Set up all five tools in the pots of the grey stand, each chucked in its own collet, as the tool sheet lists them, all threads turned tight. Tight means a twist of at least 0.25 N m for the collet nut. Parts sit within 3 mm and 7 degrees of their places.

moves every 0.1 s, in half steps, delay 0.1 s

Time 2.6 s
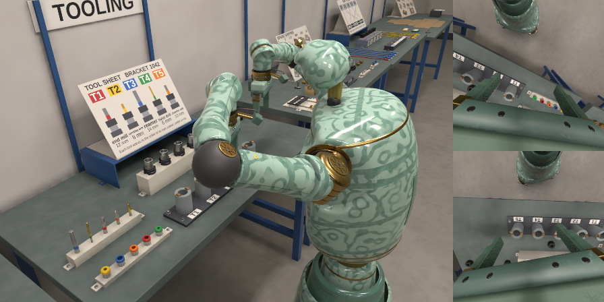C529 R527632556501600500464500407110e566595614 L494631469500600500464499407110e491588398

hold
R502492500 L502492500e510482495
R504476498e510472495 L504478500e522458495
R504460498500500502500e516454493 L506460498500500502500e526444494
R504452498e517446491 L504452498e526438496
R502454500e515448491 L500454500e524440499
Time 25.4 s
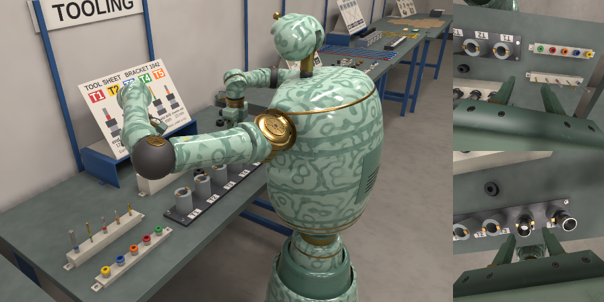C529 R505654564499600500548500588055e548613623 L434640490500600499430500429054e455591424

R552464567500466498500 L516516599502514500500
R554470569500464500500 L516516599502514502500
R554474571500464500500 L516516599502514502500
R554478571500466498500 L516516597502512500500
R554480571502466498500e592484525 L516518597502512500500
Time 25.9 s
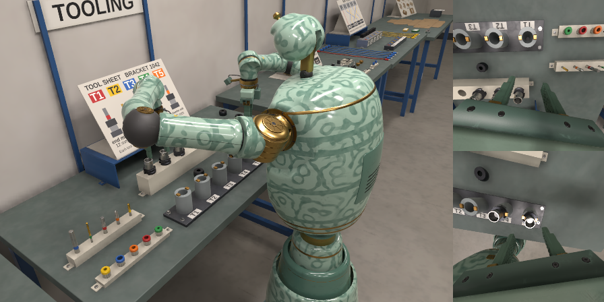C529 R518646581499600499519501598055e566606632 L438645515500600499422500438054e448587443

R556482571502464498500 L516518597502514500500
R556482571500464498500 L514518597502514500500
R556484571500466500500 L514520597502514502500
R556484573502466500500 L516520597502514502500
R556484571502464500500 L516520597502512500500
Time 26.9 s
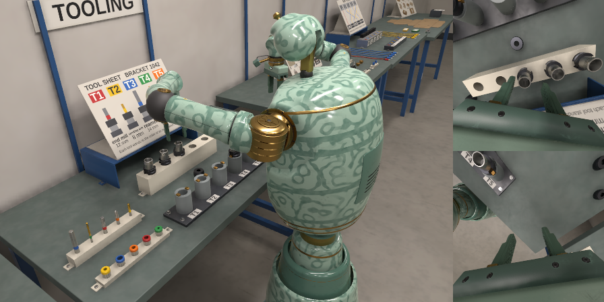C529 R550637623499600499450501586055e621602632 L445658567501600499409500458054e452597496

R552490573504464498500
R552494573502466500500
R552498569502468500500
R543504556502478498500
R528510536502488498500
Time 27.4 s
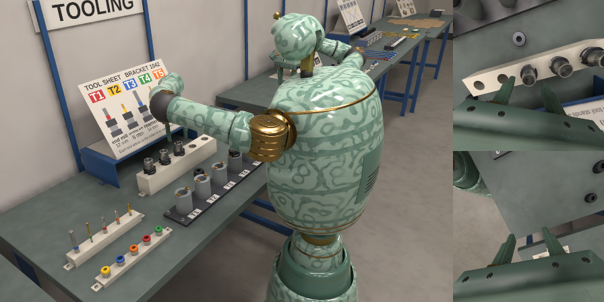C529 R565635643499600499425500566055e632604627 L445659569500600500409500458054e452597497

R513508517
R504502506
hold
hold
L500520500
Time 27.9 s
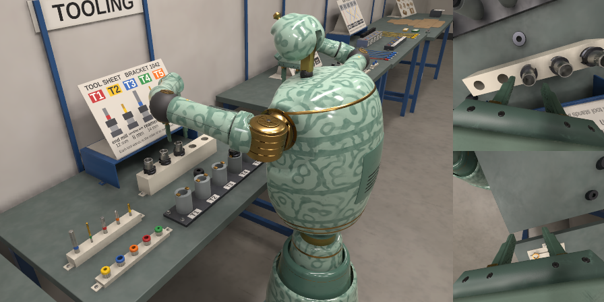C529 R567636646500600499423500563055e633605626 L445659569500600500409500458054e452597497

L500542500502500500500
L500548500
L500542498
L500524498
hold
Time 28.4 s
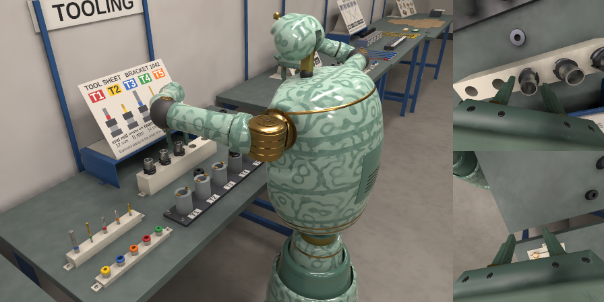C529 R567636646500600499423500563055e633605626 L445670569500600500409500458054e451603497

hold
L500498500500500500460
L500498500500500500460
L502500500500500500460
L502500500500500500490
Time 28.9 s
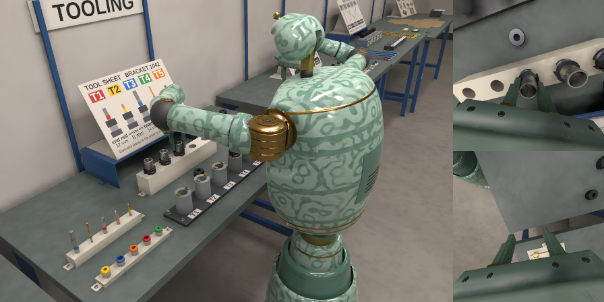C529 R567636646500600500423500564055e633605626 L445670569500600500409500458031e451603497

L502500500500500500490
L502500500500500500490
hold
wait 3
L500472500
L500444500
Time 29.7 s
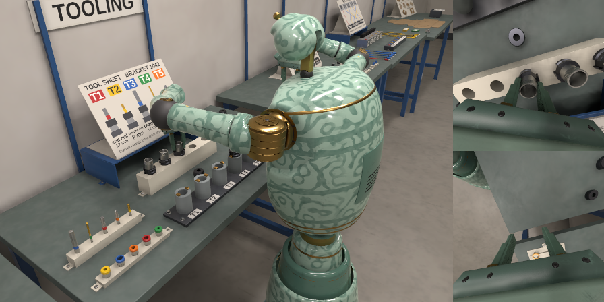C529 R567636646500600500423500563055e633605626 L445670569500600500409500458031e451603497

L500424498
L504416496500502500500
L519432485500510500500
L538454470502520500500e492462470
L556468457502530500500
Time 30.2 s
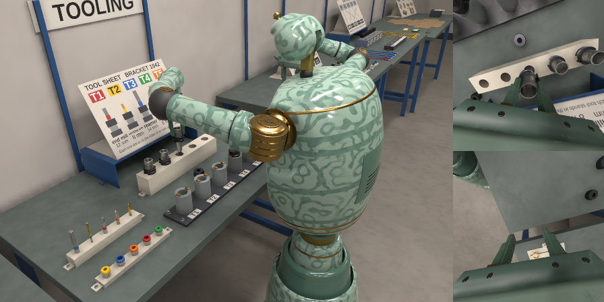C529 R567637646500600499423500564055e633605626 L448652567500600500407500463031e451592493

L569474448500534500500
L573480444498536500500
L575480443500538500500
L573482446500538498500
L573484444500536498500
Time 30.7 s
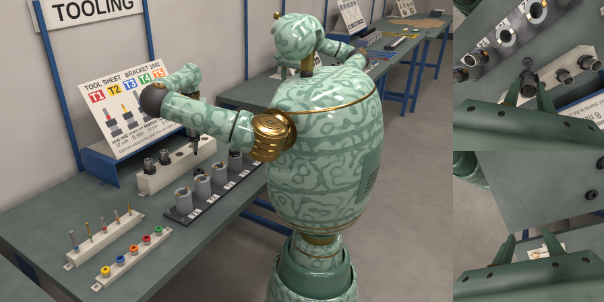C529 R567636646500600499423500564055e633605626 L467647553500600501400500496031e448587481

L573488446500536500500
L569494448500534500500
L556504459500524500500
L536510472500512500500
L519508485498506498500
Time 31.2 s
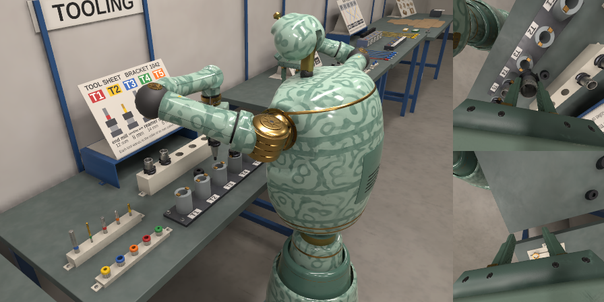C529 R567636646500600499423500564055e633605626 L484647540500600501403499524031e447586477

hold
L502496500
hold
hold
hold
L500520500
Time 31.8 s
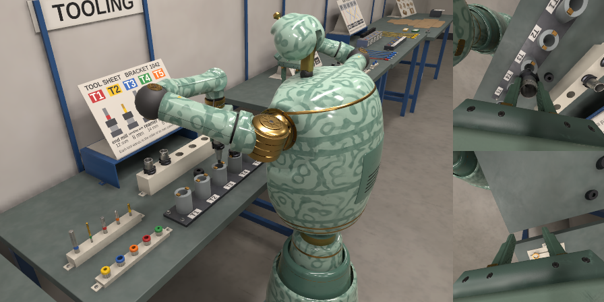C529 R567636646500600500423500564055e633605626 L485648539500600500403500526031e447586477

L498544502
L498550502
L500544500
L502524498
hold
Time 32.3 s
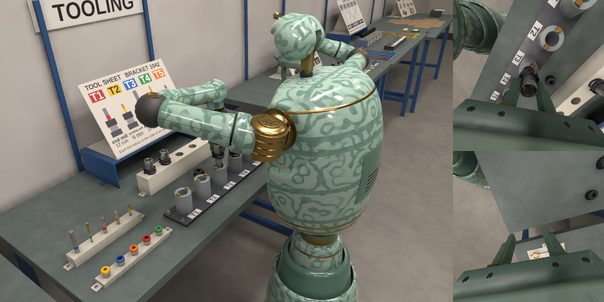C529 R567636646500600499423500564055e633605626 L485659540500600500403500526031e446593479

hold
hold
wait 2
L500510498
L500524500
L502526500
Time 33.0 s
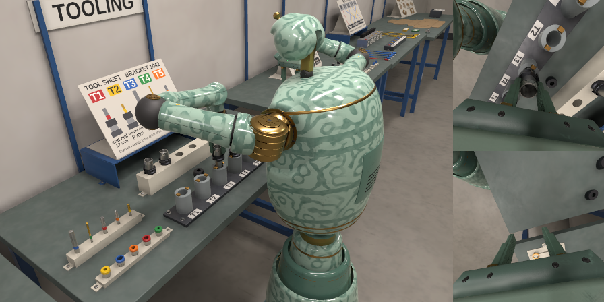C529 R567636646500600500423500564055e633605626 L485661540500600500403500526031e446595479

L502520498
L502516498
L502512498
L500504500
hold
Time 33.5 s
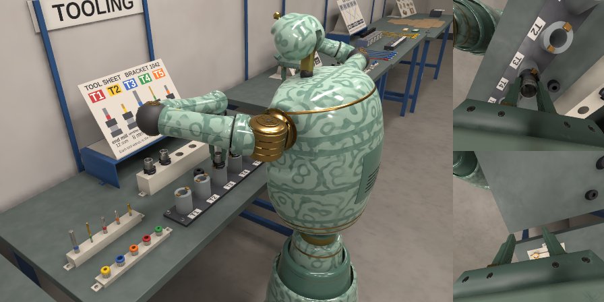C529 R567636646500600500423500564055e633605626 L485668540500600500403500526031e445599480

hold
hold
hold
L502500498502500500523
hold
hold
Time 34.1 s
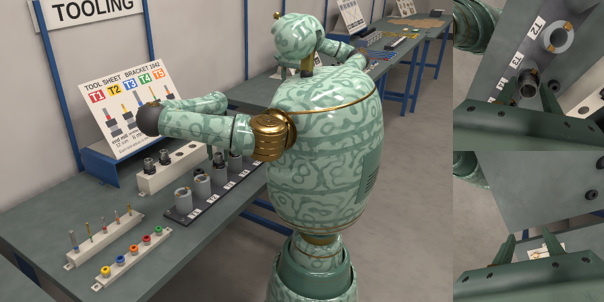C529 R567636646500600500423500564055e633605626 L485668540500600501403500526054e445599480

hold
L500486500
L500464500
L490454501
L472462506
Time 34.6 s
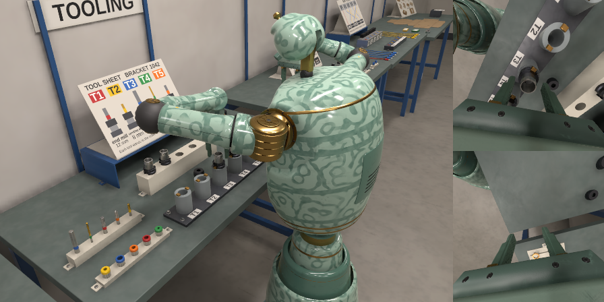C529 R567636646500600499423500564055e633605626 L484661540500600501403500526054e446595479

L447472513498500502500
L421480521e495508484
L407486526e493516482
L401492526
L401492526
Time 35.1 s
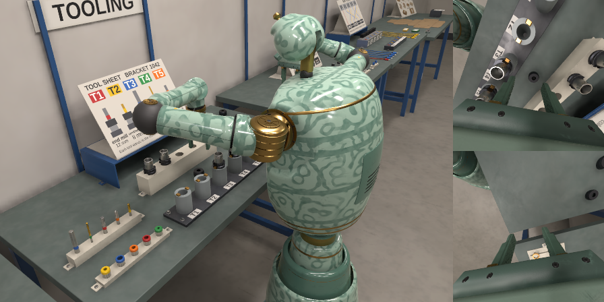C529 R567636646500600499423500564055e633605626 L465656545500600500403500526054e445596475

L403492526
L403496526
L403502524
L419510521
L445516515
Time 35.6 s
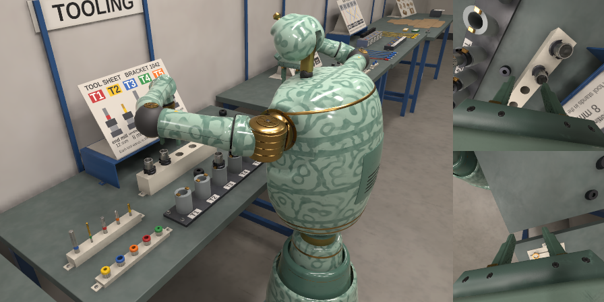C529 R567636646500600500423500564055e633605626 L437656551501600500403501526054e445600479

L468516508
L486508503
hold
L502500500
hold
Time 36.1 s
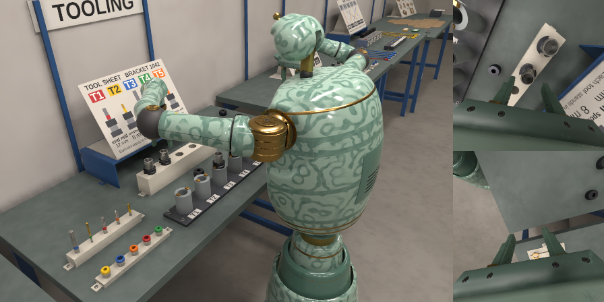C529 R567636646500600500423500564055e633605626 L433658553500600500403500526054e445602481

L502508500
L504522500500500502500
L504534500
L502538500
L502536500
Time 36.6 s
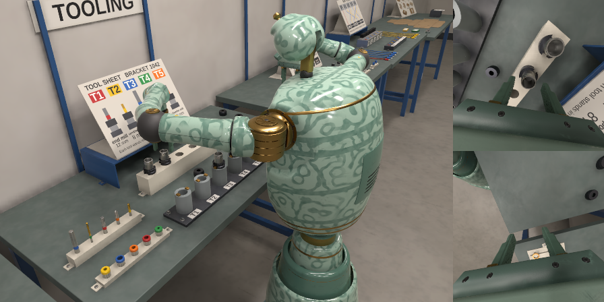C529 R567636646500600499423500564055e633605626 L433665553499600500403500526054e445606481

L500532500
L500522500
hold
L502500498
L502498498502500500460
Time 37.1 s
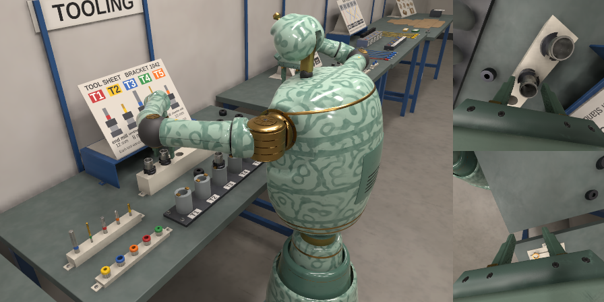C529 R567636646500600500423500564055e633605626 L433670553499600500403499526054e445609481

L500500500502500500460
L500500500500500500460
L500500500500500500490
L500500500500500500490
L500500500500500500490
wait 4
L500476500
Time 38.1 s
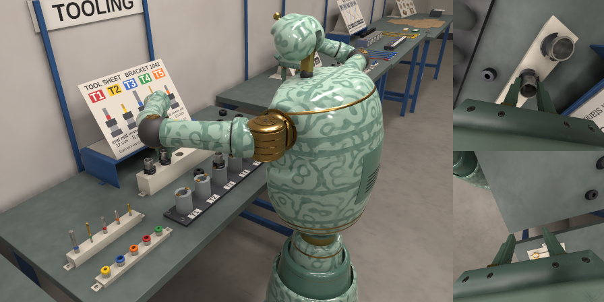C529 R567636646500600500423500564055e633605626 L433670553500600500403500526031e445609481

L500450500
L502426498
L506418496500498502500
L515432487500494500500
L530452472500488500500
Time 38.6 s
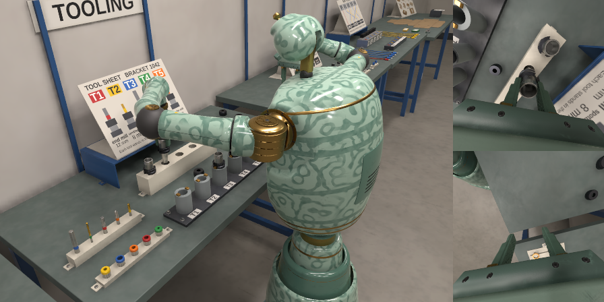C529 R567636646500600500423500564055e633605626 L434655552499600500403499525031e445602480

L551466453500482500500
L568474438500478498500
L576478431500474498500
L578480431500474498500
L578484431500474498500
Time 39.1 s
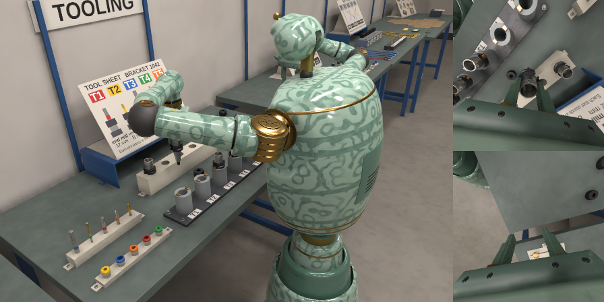C529 R567636646500600499423500564055e633605626 L452648536499600501400499503031e444591463

L576488431498474498500
L576494431498478498500
L568506438500480498500
L544532461
L519554485498496498500
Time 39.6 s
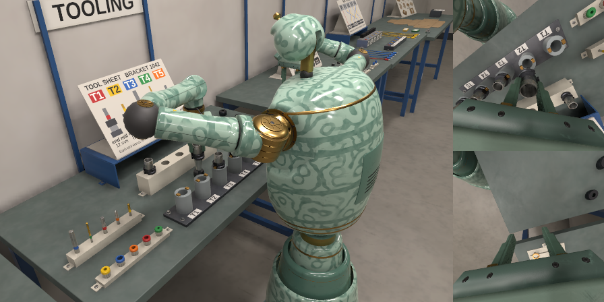C529 R567636646500600499423500564055e633605626 L469648521499600501401499484031e446587452

L504554496
L502542500500500500500
L504522498
L502504498
hold
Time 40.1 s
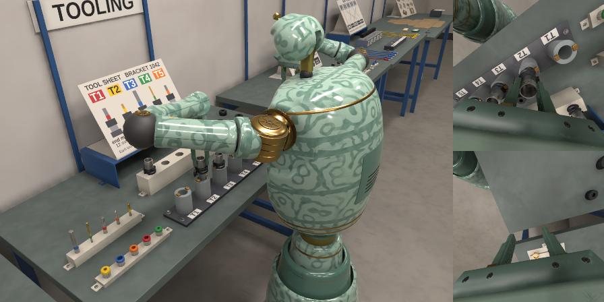C529 R567636646500600500423500564055e633605626 L471660520499600500401499483031e444595453

hold
L500510498500500498500
L500522494
L500524496
L500518498
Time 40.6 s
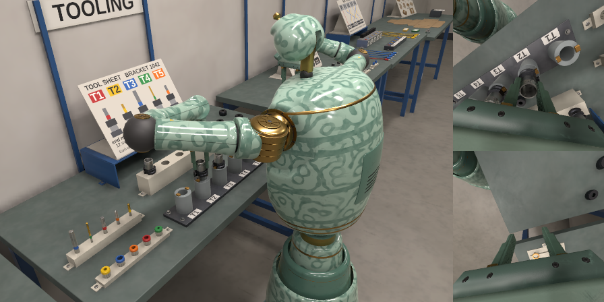C529 R567636646500600500423500564055e633605626 L470664519500600500401500483031e444597453

L502514500
L502510500
L502504498
L502500498
hold
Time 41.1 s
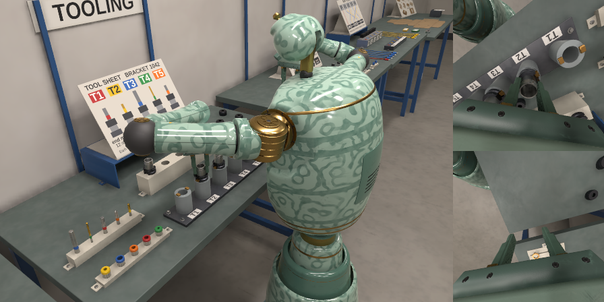C529 R567636646500600500423500564055e633605626 L470668519500600500401500483031e444599453

hold
L502500498500500498523
hold
hold
L500500500
L500488500
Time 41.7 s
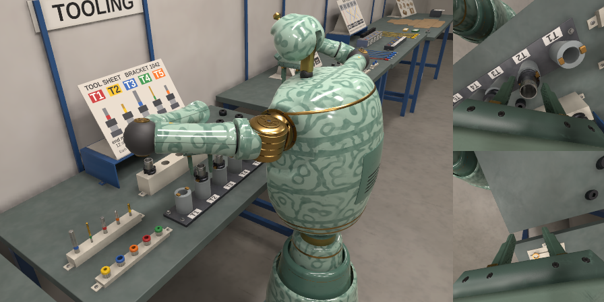C529 R567636646500600500423500564055e633605626 L470668519500600500401500483054e444600453

L500466500
L492456502
L474460508
L451470517
L425482526
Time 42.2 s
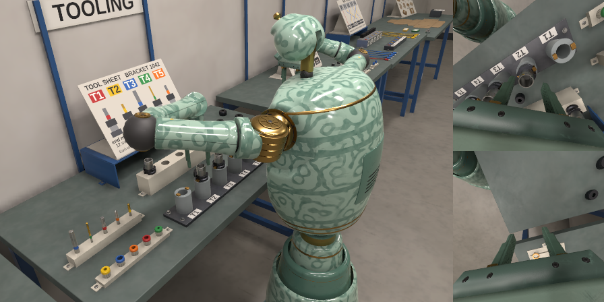C529 R567636646500600500423500564055e633605626 L466659521501600500401501483054e444595452

L412488533500500502500
L408490534
L406490534
L406494534
L408498534
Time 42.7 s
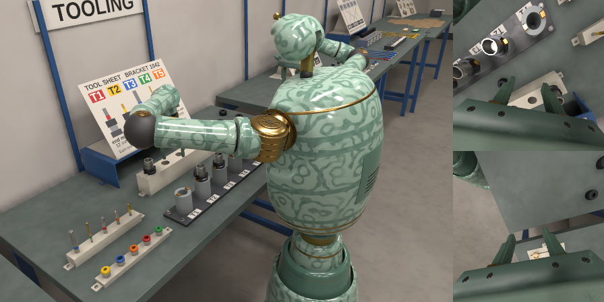C529 R567636646500600500423500564055e633605626 L444656528501600500401501483054e444596456

L410502533
L424508529
L449518519
L473516510
L488508503
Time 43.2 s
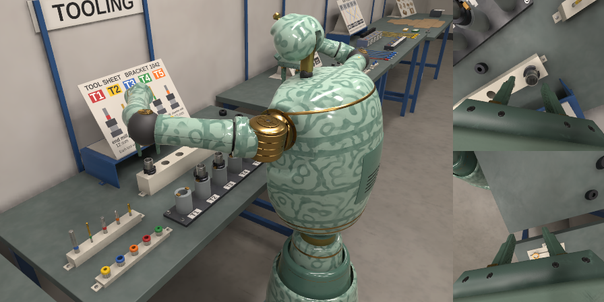C529 R567636646500600500423500564055e633605626 L422658536502600500401502483054e443600467

hold
L502500500500500502500
hold
L502508500
L502520498500500502500
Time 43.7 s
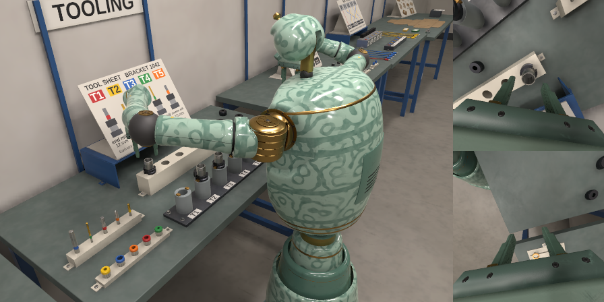C529 R567636646500600500423500564055e633605626 L421659537500600500401500484054e443600467

L502532498
L502536500
L502536500
L502532500
L500522500
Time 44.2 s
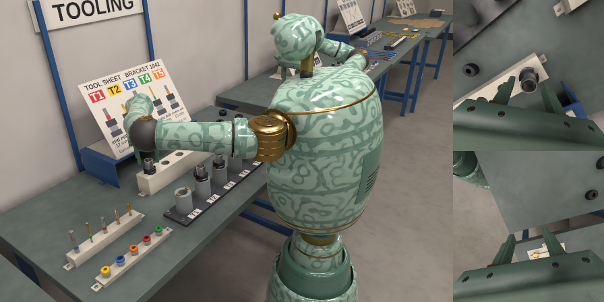C529 R567636646500600499423500564055e633605626 L422667536500600500401500483054e443605467

hold
hold
L502498498500500500460
L502498498500500500460
L500498498500500500463
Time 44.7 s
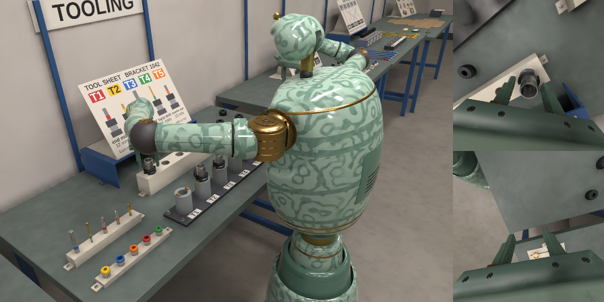C529 R567636646500600500423500564055e633605626 L422670537500600500401500484037e443606467

hold
hold
hold
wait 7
L500472500
L500446500
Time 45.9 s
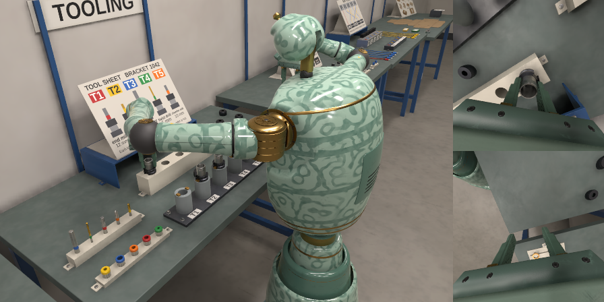C529 R567636646500600499423500564055e633605626 L421668536500600500401500484031e443606467

L502426500
L506420498e504452500
L515432485500502500500
L528450468500504500500
L547468447500506500500
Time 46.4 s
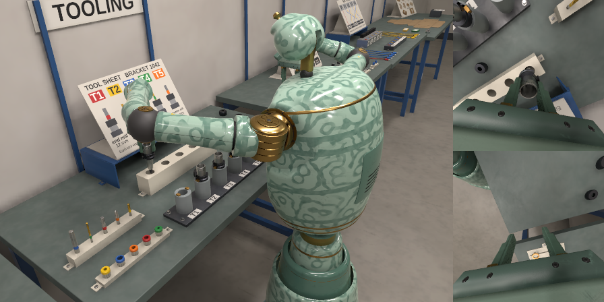C529 R567636646500600499423500563055e633605626 L424652534500600500401500485031e444597465

L562474432500508500500
L570478424500508500500
L571480422498508498500
L571482422498508498500
L570486424500508498500
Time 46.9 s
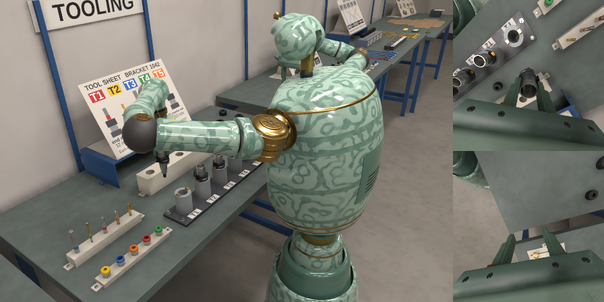C529 R567636646500600499423500564055e633605626 L443646513499600500400499493031e447593441

L570494426500508498500
L562506432500508500500
L541532455
L517554483
L504554496
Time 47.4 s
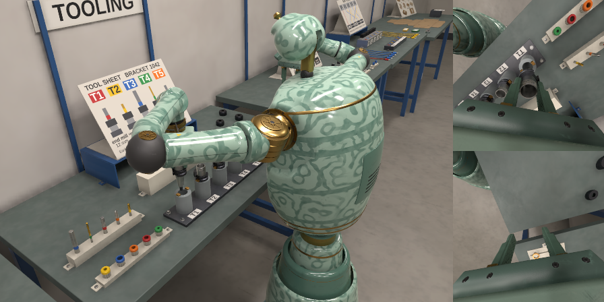C529 R567636646500600500423500564055e633605626 L455651499499600500400499498031e452596427

L502542498
L504522498
hold
hold
hold
L500510498500500498500
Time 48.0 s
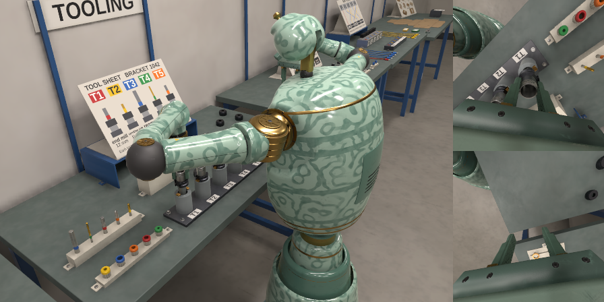C529 R567636646500600500423500564055e633605626 L456660499499600500400499498031e451601427

L500524498
L502526498500500498500
L502520498
L502514500
L502510500
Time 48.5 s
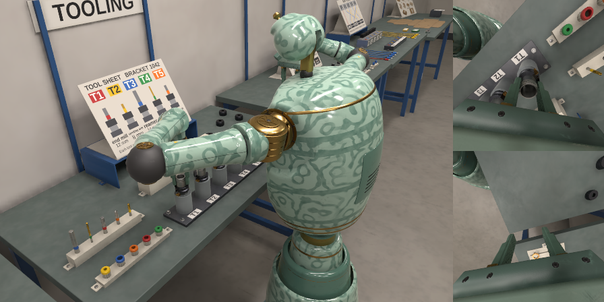C529 R567636646500600500423500564055e633605626 L455666499501600500400501498031e451603427

L502506498
hold
hold
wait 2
L502500500500500500523
hold
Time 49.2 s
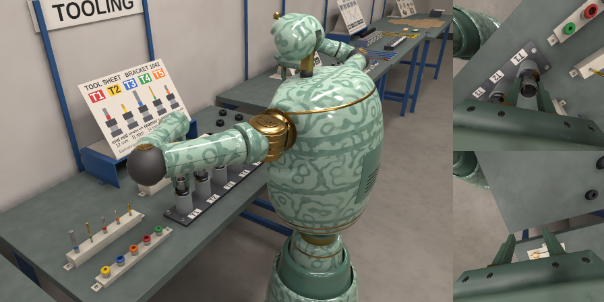C529 R567636646500600500423500564055e633605626 L455668499500600500400500498031e451604427

hold
hold
L500486498
L500464498
L493450490498494500500
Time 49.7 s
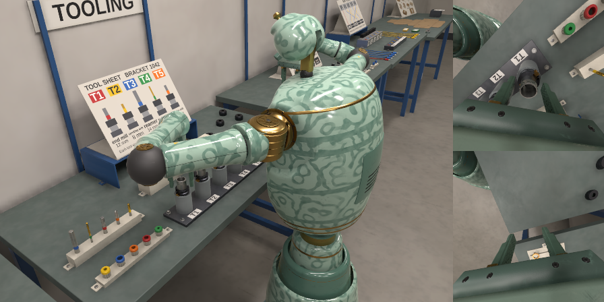C529 R567636646500600499423500564055e633605626 L455667499500600500400500498054e451604427

L482450475498484500500
L471470458500474500484
L462496440500468500500
L458512432500468500500
L456520430498466500500
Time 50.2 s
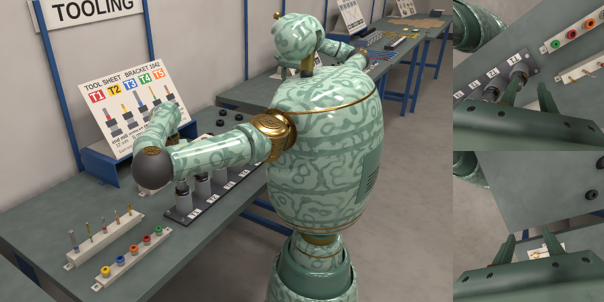C529 R567636646500600499423500564055e633605626 L450658490500600500402501480038e457602417

L456526432498466500500
L454528433498466500500
L456528432500466502500
L458530432500466502500
L458530434498466500500
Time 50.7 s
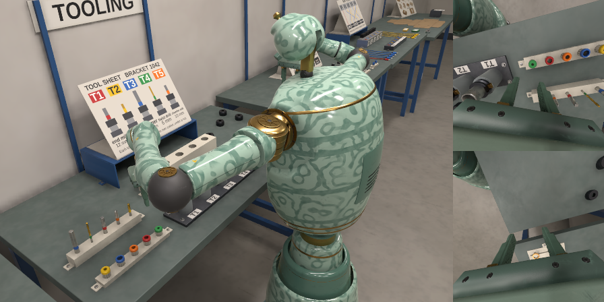C529 R567636646500600499423500564055e633605626 L436666469501600500416501446038e470608403

L456532436498466500500
L458536436500468502500
L460538436500468502500
L467536448500474502500
L478534465498484502500
